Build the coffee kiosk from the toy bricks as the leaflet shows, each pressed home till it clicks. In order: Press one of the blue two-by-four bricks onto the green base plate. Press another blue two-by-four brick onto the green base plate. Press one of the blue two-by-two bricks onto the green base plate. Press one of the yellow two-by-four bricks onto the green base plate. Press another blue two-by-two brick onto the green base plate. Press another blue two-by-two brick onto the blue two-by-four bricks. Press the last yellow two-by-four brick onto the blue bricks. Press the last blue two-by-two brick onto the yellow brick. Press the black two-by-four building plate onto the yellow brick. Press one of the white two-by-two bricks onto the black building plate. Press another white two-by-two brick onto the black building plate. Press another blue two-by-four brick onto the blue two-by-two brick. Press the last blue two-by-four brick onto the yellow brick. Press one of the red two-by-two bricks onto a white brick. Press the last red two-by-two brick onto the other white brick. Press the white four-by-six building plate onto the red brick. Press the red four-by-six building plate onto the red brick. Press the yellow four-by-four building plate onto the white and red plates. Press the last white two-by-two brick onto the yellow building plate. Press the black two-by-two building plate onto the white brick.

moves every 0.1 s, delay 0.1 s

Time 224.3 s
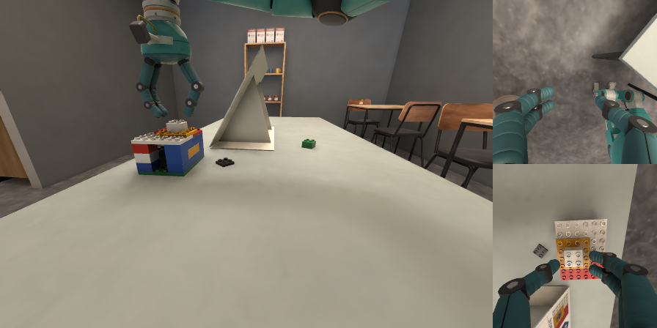C519 R462505350499600498401499510042t500469645i512529646m488529646e534462334 L385488242500600500591500541060t500539645i512462647m488462647e374446170

hold
R504496501500498500500t500503500i500497500m500497500
R510492501500494500500t500511500i500489500m500489500
R516494501501484500500t500511500
R522499502501472500500t500505500i500497500m500497500
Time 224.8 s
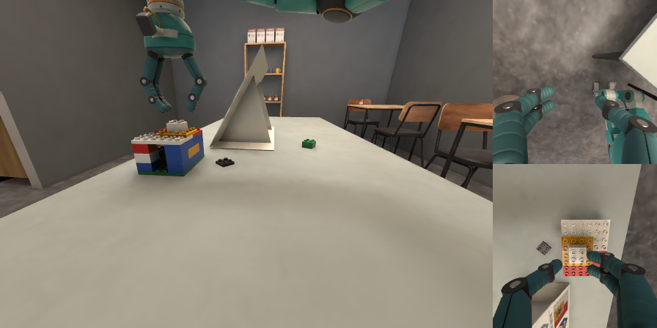C519 R465503350499600499400499503031t500475645i512524646m488523646e536461334 L385488242500600500591500541060t500539645i512462647m488462647e374446170

R528502502500465500500t500504499i500497499m500497499e529499503
R532504502500463499500t500502500i500497500m500498500
R532512502500466499500t500503500i500497500
R529522502500472500500t500509497i500493498m500493498
R520534501500484500500t500501501i500498501m500498501
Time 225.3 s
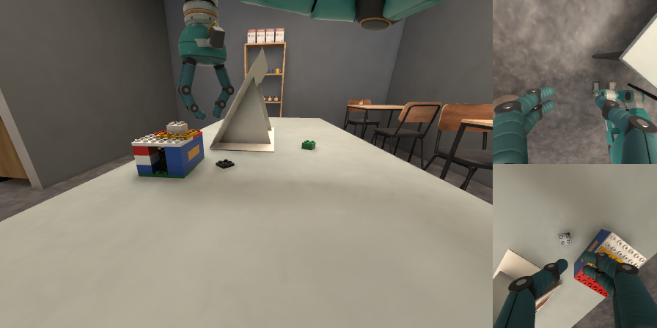C519 R481508351500600500418500443019t500481645i512518646m488518646e551463335 L385489242500600500591500541060t500539645i512462647m488462647e374446170

R513544500t500503500i500498500m500498500
R507538500500499500500t500507498i500494499m500495499
R504525501t500498501i500501501m500501501
R502512500i500502501
Rm500503501
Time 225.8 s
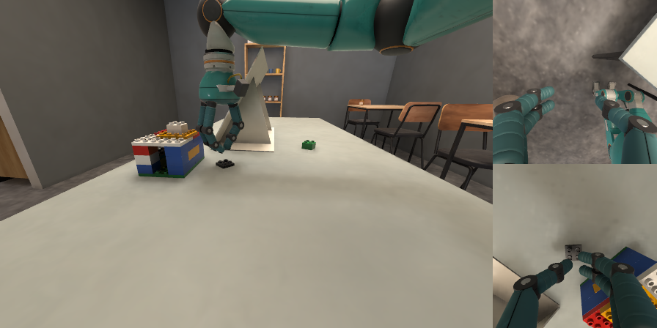C519 R486526352500600500424500435010t500486644i512514646m488514646e559472334 L385489242500600500591500541060t500539645i512462647m488462647e374446170

hold
hold
R500503499
R500506498500501499500
R501510498
R500512499
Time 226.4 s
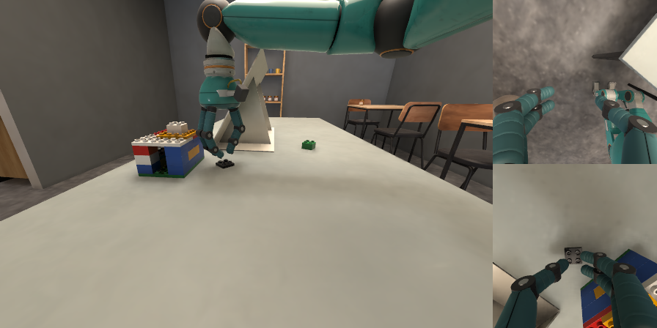C519 R486528351500600500423500436017t500482646i512516647m488516646e559473334 L385489242500600500591500541060t500539645i512462647m488462647e374446170

R500510500
R500507500
R500504500
hold
hold
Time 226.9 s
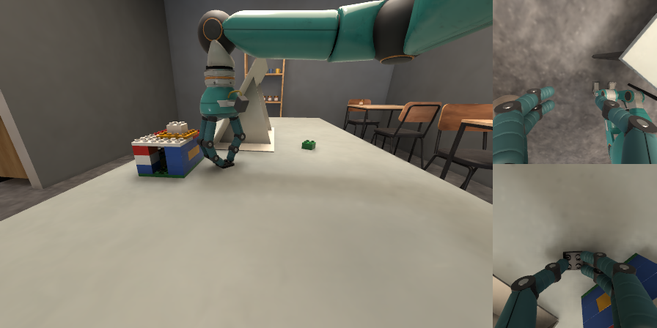C519 R486532351501600500423500436015t500482646i512515647m488515647e559476334 L385489242500600500591500541060t500539645i512462647m488462647e374446170

Rt500501500i500496500m500496500
Ri500495500
Ri500495500m500495500
Ri500499500m500499500
Rt500506498i500496498m500497499
hold
Rt500507498i500495498m500496498
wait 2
R500500500t500505498i500496499m500497499
R500499500t500506498m500496499
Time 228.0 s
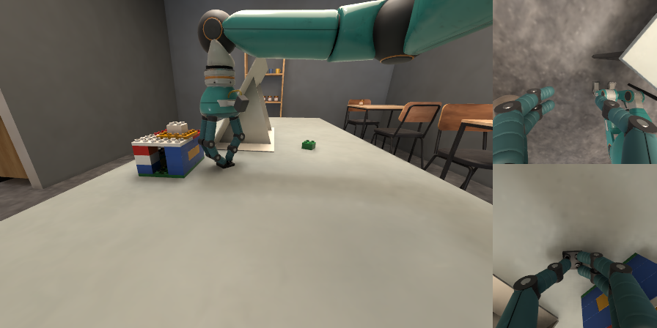C519 R486531351500600500423500436008t500486645i512511646m488511645e559476334 L385489242500600500591500541060t500539645i512462647m488462647e374446170

R500497500t500507497i500495498
R500494500t500508497i500494498m500495499
R500488500m500495498e501492501
R500480500t500509496i500493497m500494498e499486502
R500467500t500510496i500492497m500493497
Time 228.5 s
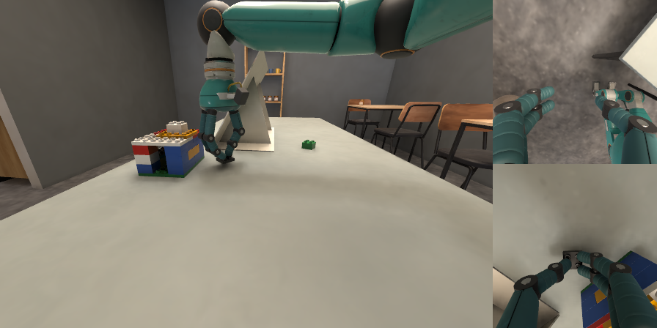C519 R486527351500600500423500436007t500486645i512511646m488511646e559473334 L385489242500600500591500541060t500539645i512462647m488462647e374446170

R499456501
R495451500500503500500t500512495i500491496m500492497
R489454500500507500500
R481469499500519500500t500513494i500489496m500491496
R475486499500531500500
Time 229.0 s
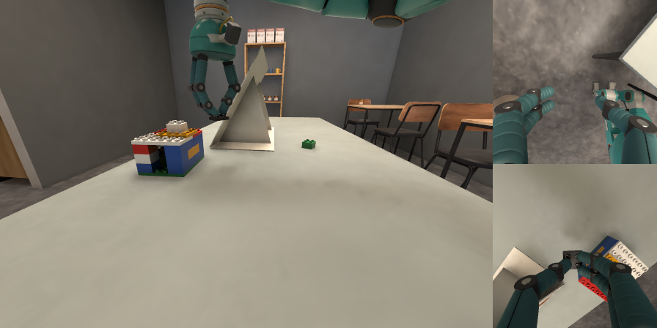C519 R483503351500600500418500443007t500487645i512511646m488511646e556463335 L385488242500600500591500541060t500539645i512462647m488462647e374446170

R470495499500536500500t500515493i500488495m500489495e470493499
R469499499500536500500
R471500499500531500500t500516492i500487494m500488495
R475502499500525500500t500517492i500486494
R480505499501514501500t500518491i500486493m500487494
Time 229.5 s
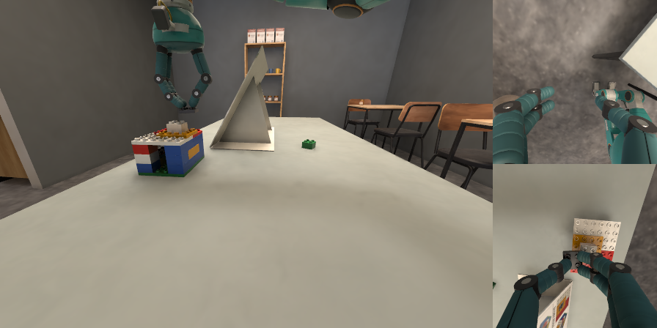C519 R467501350501600499400501502007t500487645i512511646m488511646e540460334 L385489242500600500591500541060t500539645i512462647m488462647e374446170

R484507499501504501500t500517492i500486494
R491505500
R497501500
hold
hold
R500501501498498503500
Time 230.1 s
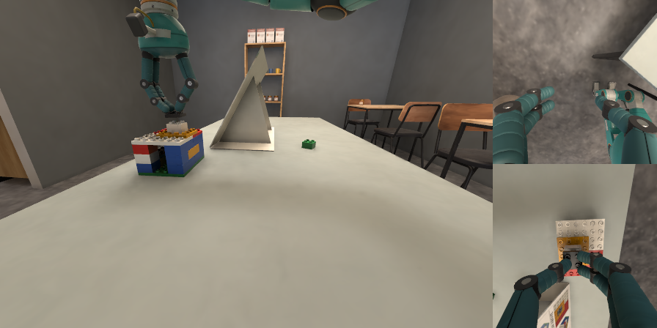C519 R462503350500600500401500510007t500487645i512511646m488511646e533461333 L385489242500600500591500541060t500539645i512462647m488462647e374446170

R501502501497497505500
R501503500498498503500
R501504500
R500504500
R500504500
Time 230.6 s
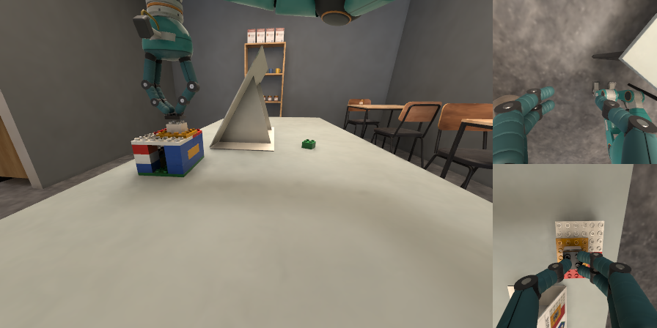C519 R462505350496600497400496507007t500487645i512511646m488511646e535462334 L385489242500600500591500541060t500539645i512462647m488462647e374446170

R500506500
R500508500
R500510500t500518491i500485493
R500513501t500521489i500484492m500485493
R500516501t500523487i500482491m500483492
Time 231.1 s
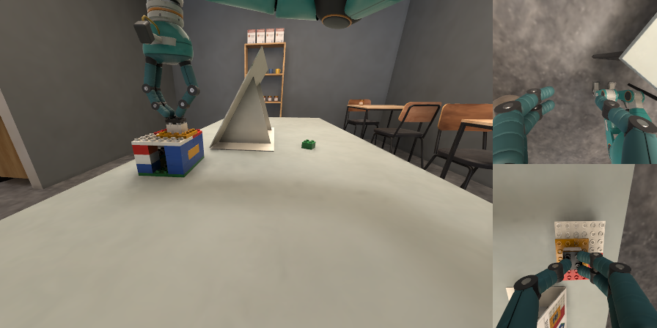C519 R461506350495600497400495507007t500486645i512511646m488511645e535463334 L385489242500600500591500541060t500539645i512462647m488462647e374446170

R501519501t500525486i500481490m500482491
R501519501m500482492
Ri500481491
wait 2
R501510501
R501503501
R501498501
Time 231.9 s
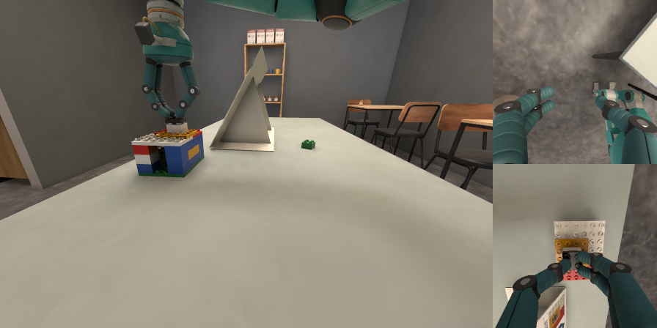C519 R461506350495600498400495507007t500486644i512511646m488511645e535464334 L385489242500600500591500541060t500539645i512462647m488462647e374446170

R501495500
R500493500t500522489i500482492m500484493
R499495500t500517492i500486494m500488495
hold
hold
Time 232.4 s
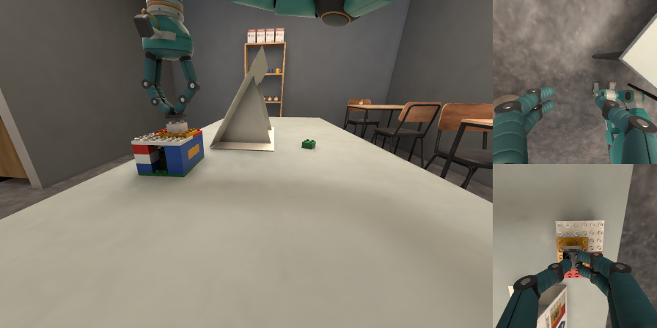C519 R462504350496600497400496507007t500487644i512512646m488511646e535462334 L385489242500600500591500541060t500539645i512462647m488462647e374446170

hold
R501501500500501501500
R501502500501501502500
R501503500
R500503500
R500504500
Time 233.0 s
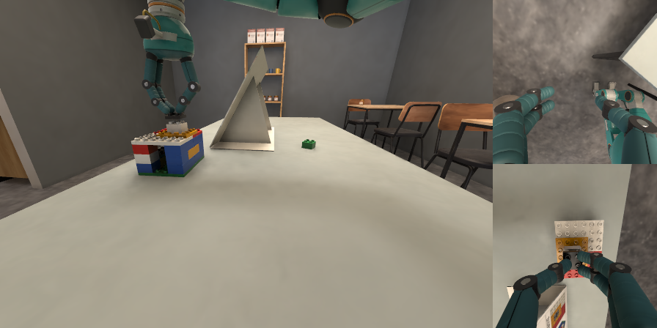C519 R462505350494600498401494508007t500487644i512512646m488511646e536463334 L385489242500600500591500541060t500539645i512462647m488462647e374446170

R500505500
R500506500
R500507499
R500509499t500518491i500485493m500486494
R500512499t500520490i500483492m500484493e502504500
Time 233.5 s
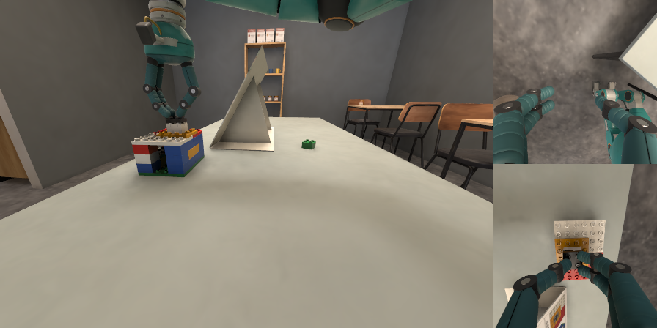C519 R462506350494600498401494508007t500487644i512512646m488511646e537464334 L385489242500600500591500541060t500539645i512462647m488462647e374446170

R500513499t500523488i500481491m500482492e502504500
R500516500t500524487i500481490m500482491e502506500
hold
hold
hold
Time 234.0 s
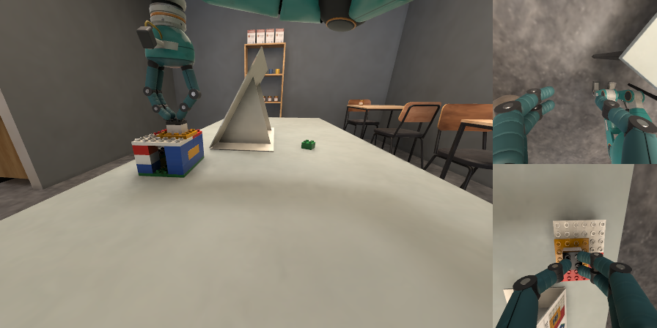C519 R462507351493600499401493508007t500486644i512511646m488511645e537464335 L385489242500600500591500541060t500539645i512462647m488462647e374446170

R500512499t500522489i500483492m500484493
R500508500t500512495i500492496m500492497
R500505500t500499500i500502500m500503500
R500501499t500495501i500506500m500506501
R500499499t500494502i500507501m500507502
R500497500t500493502m500506502
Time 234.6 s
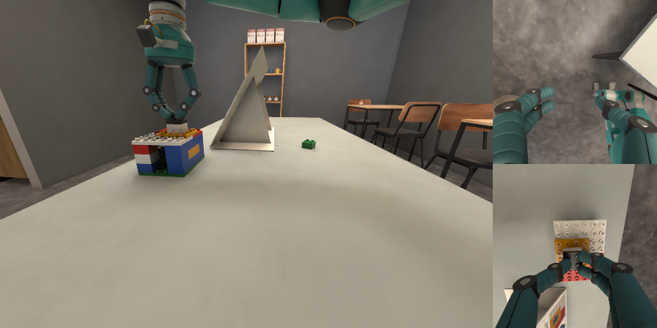C519 R462507350494600498401494508009t500486644i512513646m488513645e537464334 L385489242500600500591500541060t500539645i512462647m488462647e374446170

R500494500i500502501m500502501
R500491500t500499500
R500490500t500501500
R500490500
hold
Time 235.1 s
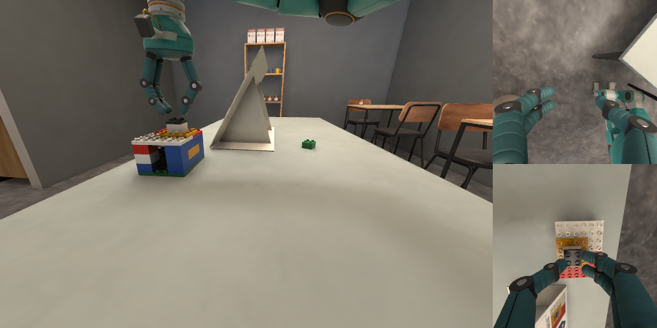C519 R462504350494600498400494508020t500480646i512518647m488518647e537462334 L385489242500600500591500541060t500539645i512462647m488462647e374446170

hold
R500500500
hold
R500499500t500497500i500504500m500504500
R500491500t500488500i500512500m500512500
R504482499t500485500i500515500m500515500
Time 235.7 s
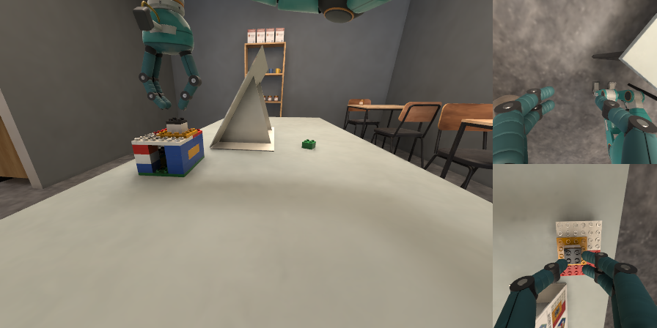C519 R462501350494600498400494508022t500480646i512519647m488519647e536461334 L385489242500600500591500541060t500539645i512462647m488462647e374446170

R519477495499500500500e517488502
R536476491e536481503
R544479488e547480501
R544483487e544488499
R534488490
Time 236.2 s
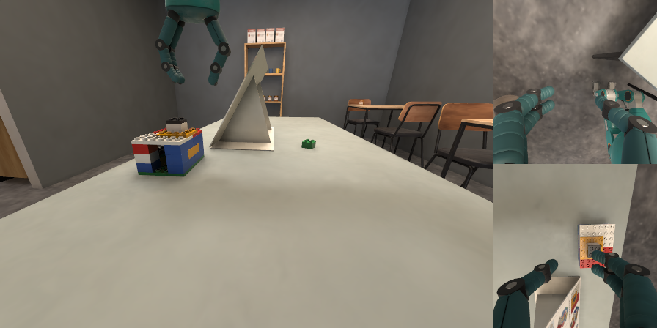C519 R478489346493600498401494508050t500466646i512533647m488533647e550453335 L385488242500600500591500541060t500539645i512462647m488462647e374446170

R522494494
R510497497
R503499499
hold
hold
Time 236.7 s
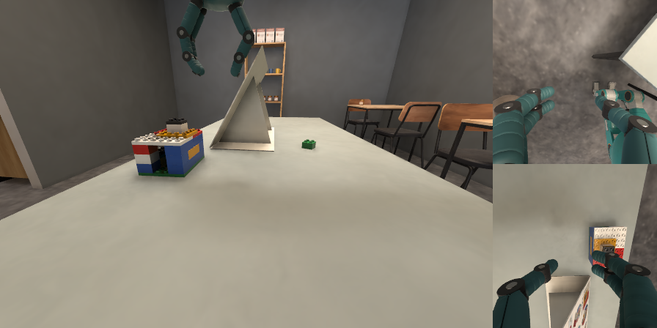C519 R486487343494600497401494508050t500466646i512533647m488533647e560452334 L385489242500600500591500541060t500539645i512462647m488462647e374446170

hold
hold
hold
hold
hold
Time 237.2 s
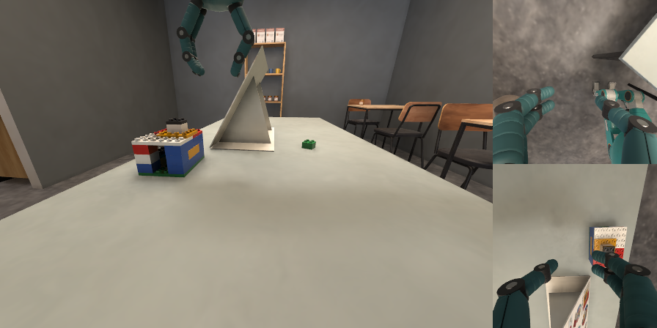C519 R486487343494600497400494508050t500466646i512533647m488533647e560452334 L385489242500600500591500541060t500539645i512462647m488462647e374446170

done
